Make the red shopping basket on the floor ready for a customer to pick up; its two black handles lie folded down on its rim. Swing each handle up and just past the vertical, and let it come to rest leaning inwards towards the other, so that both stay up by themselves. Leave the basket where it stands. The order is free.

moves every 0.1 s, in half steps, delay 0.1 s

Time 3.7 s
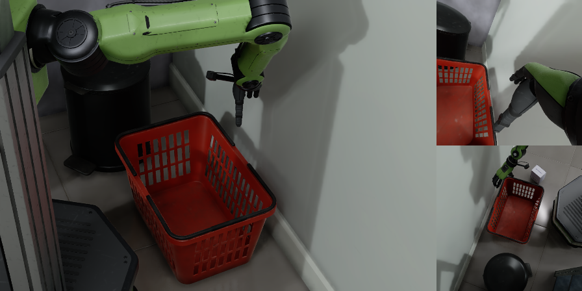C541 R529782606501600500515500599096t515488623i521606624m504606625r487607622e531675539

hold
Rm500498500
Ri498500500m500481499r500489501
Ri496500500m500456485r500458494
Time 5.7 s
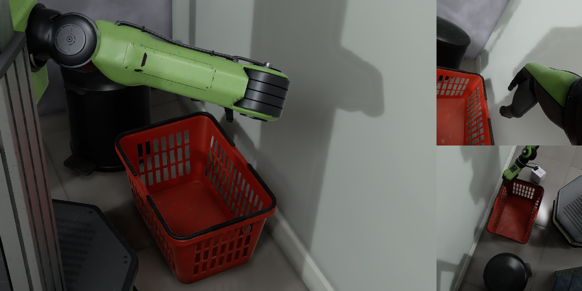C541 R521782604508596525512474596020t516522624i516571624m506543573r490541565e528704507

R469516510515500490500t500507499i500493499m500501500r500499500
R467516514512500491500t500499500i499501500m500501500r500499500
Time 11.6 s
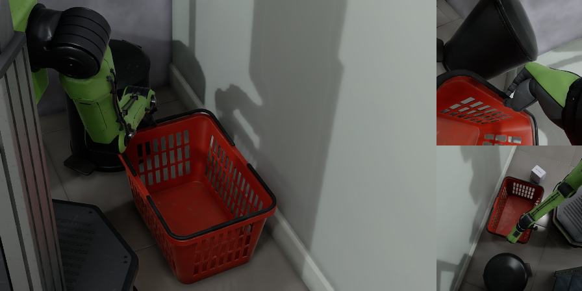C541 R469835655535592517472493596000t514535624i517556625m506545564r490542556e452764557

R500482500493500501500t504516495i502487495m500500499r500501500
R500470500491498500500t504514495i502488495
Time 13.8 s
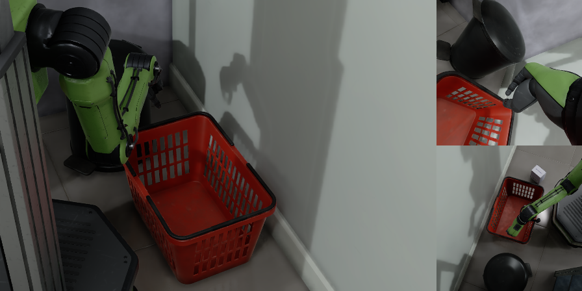C541 R472814648537593509471502596016t515525624i516569626m506543573r490540565e452766550

R483556523519502503500t500493500m500500501
R485560519514502503500i499501500
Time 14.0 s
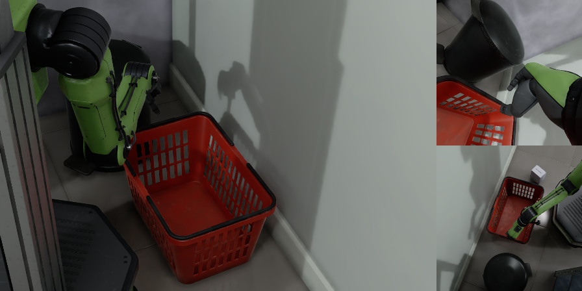C541 R470820651536592515472495596026t515518624i515576626m506543574r490540566e451766550

R489554517510502503500
R491540511i500499500
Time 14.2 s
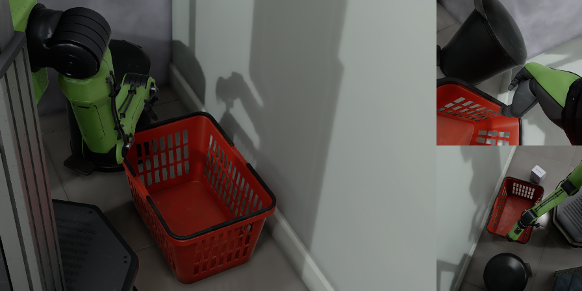C541 R469826653535592519473491596026t515518624i515576626m506543574r490540566e451766552

R494526506502500501500
R496512503t500501500i500499499
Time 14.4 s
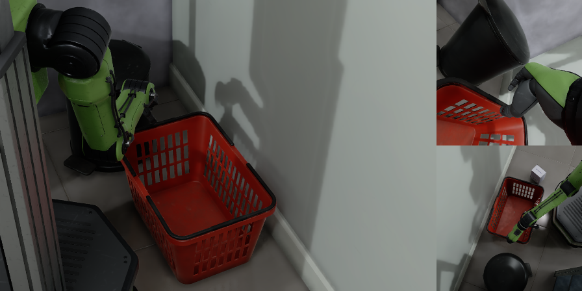C541 R468829654534592519473490596026t515518624i515575626m506543574r490540566e451765553

hold
hold
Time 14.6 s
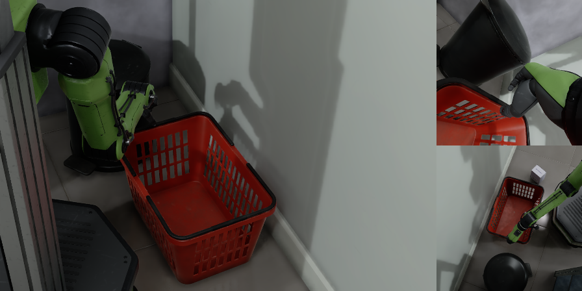C541 R468830654534592519473490596025t515519624i515574625m506543574r490540566e451765553

R500500500
Rt500501500i500499500
R500508500t500505500i500496500
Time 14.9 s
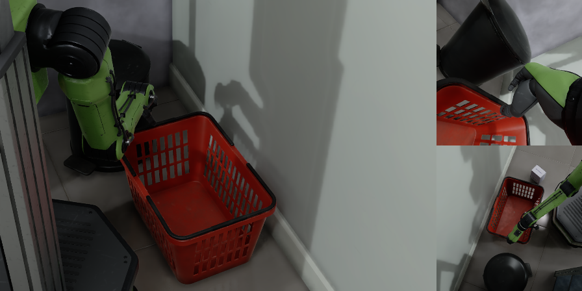C541 R468830654534592519473490596024t515519624i515574625m506543574r490540566e451765553

R500520500497500501500
R500530500496498500500t500504500i500496500
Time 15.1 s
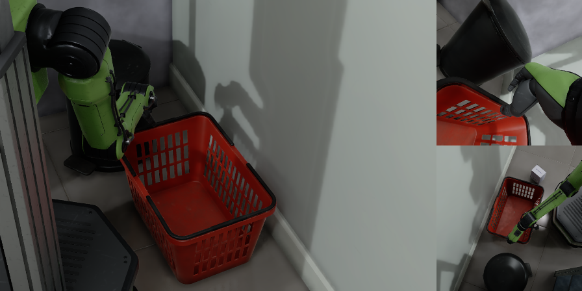C541 R468832654534592519473491596020t515522624i515572625m506543574r490540566e451765554

R500534500494498499500t500504500i500496500
R499530502494498499500t500504500
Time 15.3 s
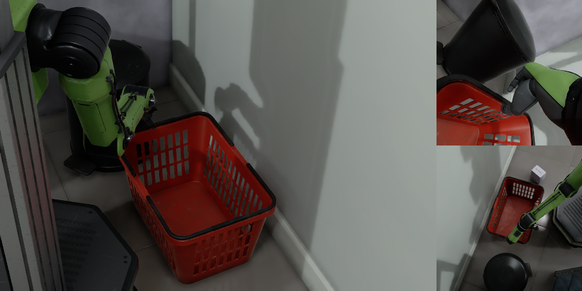C541 R468836654534592517472493596017t515524624i515570625m506543574r490540566e451764557

R499522502t500504500i500496500
R500512500t500504500i500496500
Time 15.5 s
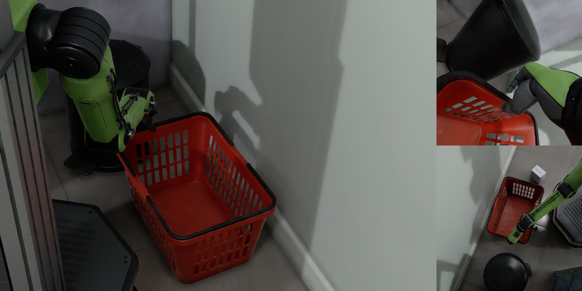C541 R468838654534593516472494596014t515527624i516568625m506543574r490540566e451763559

R500504500t500504500i500496500
R500502500t500504500i500496500
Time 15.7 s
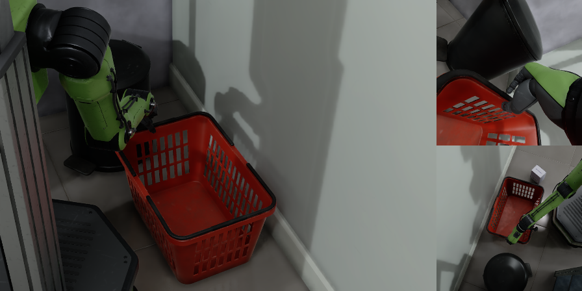C541 R468839654534593516472494596009t515530624i516565625m506543574r490540566e452763559

Rt500504500i500496500
Rt500504500i500496500
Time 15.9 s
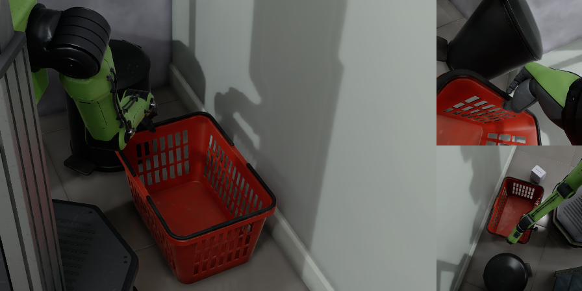C541 R468839654534593516472494596007t515531624i516563625m506543574r490540566e452763559

Rt499500500i500496500
Rt500499500i500496500
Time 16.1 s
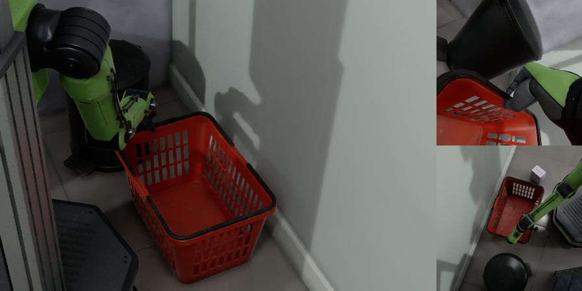C541 R468839654534593516472494596005t515532625i516560625m506543574r490540566e452763559

Ri500495500
Rt500504499i500497499
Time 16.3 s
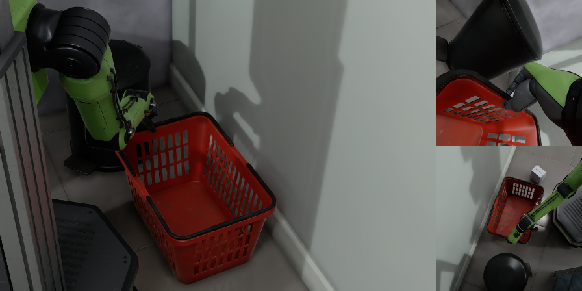C541 R468839654534593516472494596005t515531625i516559626m506543574r490540566e452763559

Rt501516495i502487495m500500498r500500498
Rt503527490i505477489m500500497r500500497
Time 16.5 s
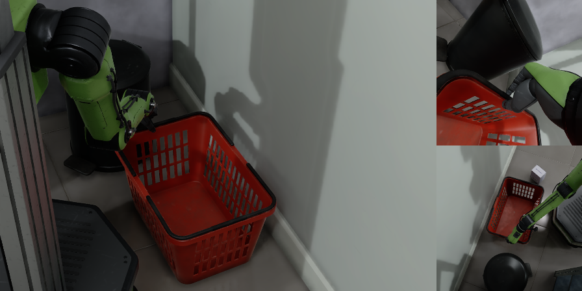C541 R468839654534593516472494596002t515533624i516558625m506543574r490540565e452763559

Rt504530487i506472485m500500497r500500497
Rt505526488m500500497r500500497
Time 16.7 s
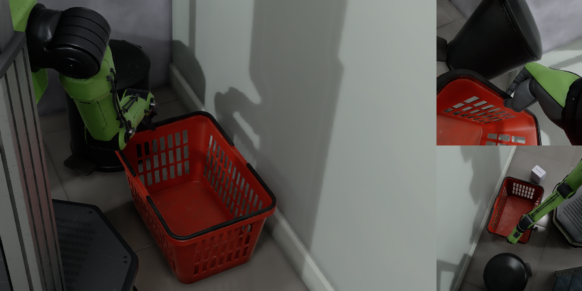C541 R468839654534593516472494596000t514537623i516556624m506544571r490540563e452763559

Rt505526488m500500497r500500497
R498498499m500500497
R498494499m500500497r500501497
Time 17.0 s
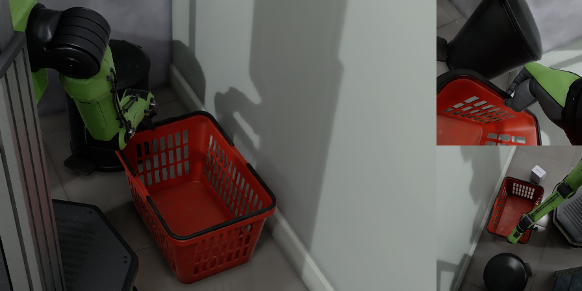C541 R468839654534593516472494596000t514537623i516556624m506544569r490540561e451763559

R500490500
R500484500503500499500m500500497r500501497
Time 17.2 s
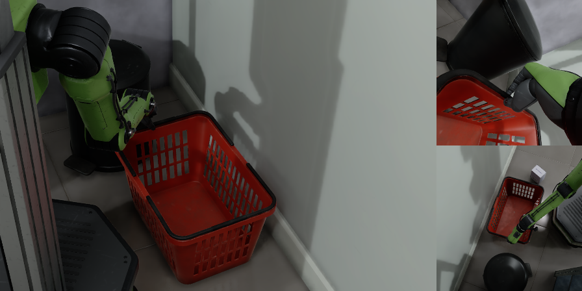C541 R468838654534593516472494596000t514537623i516556624m507544567r490541559e451763558

R500486500
Rt505527488i505474487m500500497r500501498
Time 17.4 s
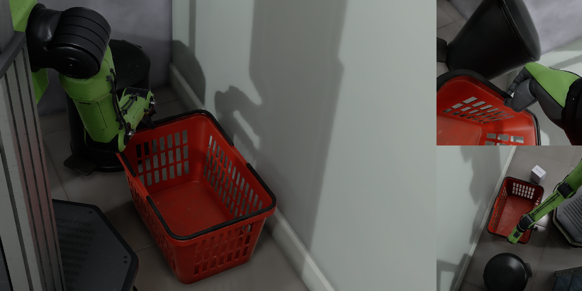C541 R468836654535592517472493596000t514537623i516556624m507544566r490542557e451764557

hold
hold
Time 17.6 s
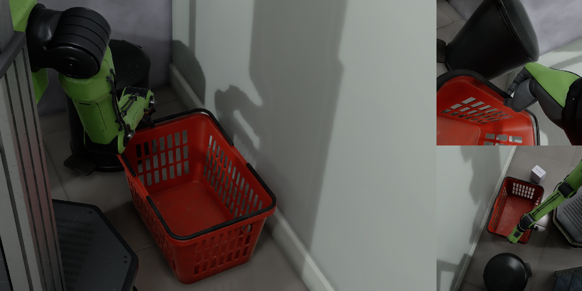C541 R468836654535592517472493596000t514536623i517555624m507544564r490542556e451764557

R500496500t506527488m500501499r500501500
R500492500497500501500
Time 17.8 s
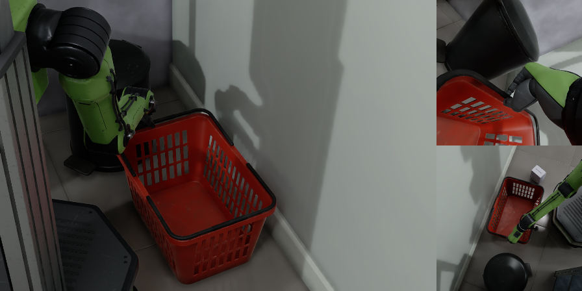C541 R468836654535592517472493596000t514536623i517555624m507544564r490543556e451764557

R500484500493500501500
R501474498491498500500
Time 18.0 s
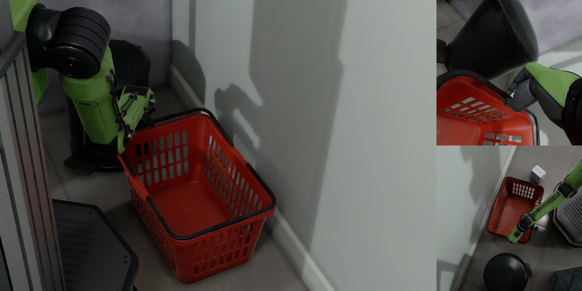C541 R468834654534593515472495596000t515536623i517555624m507545563r490543556e451764557

R504460493492498498500
R507450488492498498500
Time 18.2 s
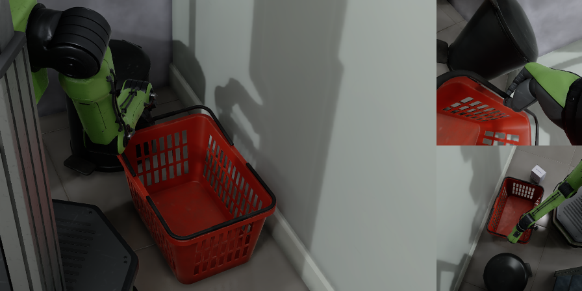C541 R468830653535593512471498596000t515536624i517555624m507545563r490543556e451764556

R512444482489498499500
R517444477488500498500
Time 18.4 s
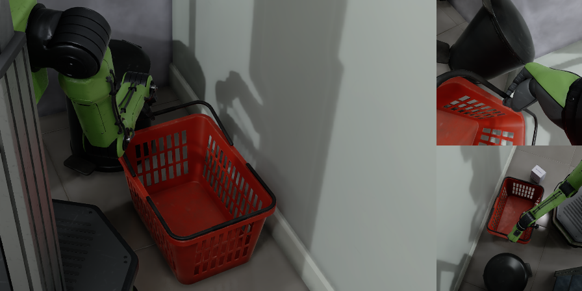C541 R469824651535593509470502595000t516536624i517555624m507545563r490543556e451765554

R519448474489500496500
R519450474490500497500t505526488i504480489
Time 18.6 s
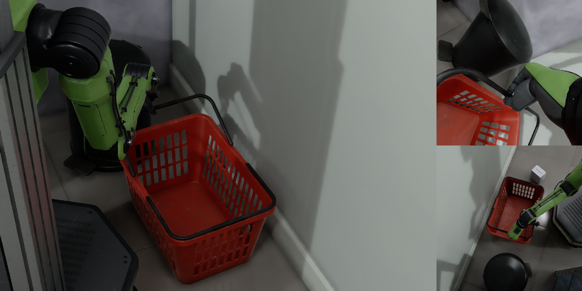C541 R471818648536593505470507595000t516540622i518549622m507545563r490543556e452766552

R514462478493500496500t503525488i504480489
R509474487496500498500t502522490i503484491
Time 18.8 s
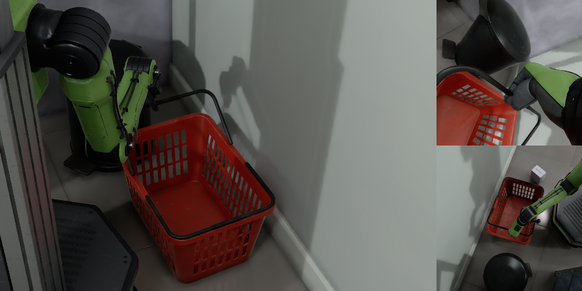C541 R472814645537593503470510595000t515543621i518546621m507545563r490543556e453766550

R507488495
R504494500i503483491
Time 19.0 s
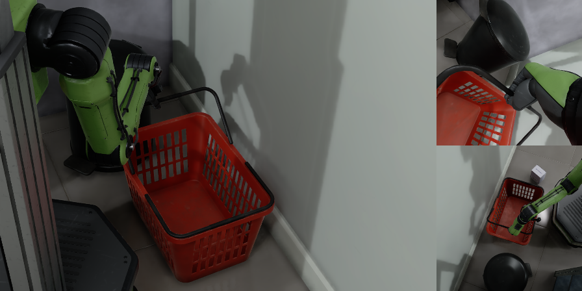C541 R473813644538593502470511595000t511545621i518546621m507545563r490543556e453766550

Rt507518492i503485493
Rt507514494i502489495m500500499r500500499
